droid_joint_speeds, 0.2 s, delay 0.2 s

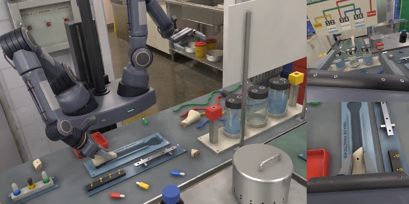R joints 13 38 -5 110 33 44 46, 421 -166 42, 1 64 -77, 100 -1 0, 27. L joints 74 -15 -26 140 74 92 17, 238 398 307, 100 -4 -8, -6 -96 -28, 110. Torso joints 538. Base. Camera 1340 -429 741, -78 41 -47, 51 86 -9

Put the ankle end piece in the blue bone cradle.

[0.03, 0.06, 0.01, -0.01, 0.01, -0.03, -0.05, 1.00, 0.00, 0.00, 0.00, 0.00, 0.00, 0.00, 0.00, 0.00, 0.000, 0.000, 0.000, 0.00]
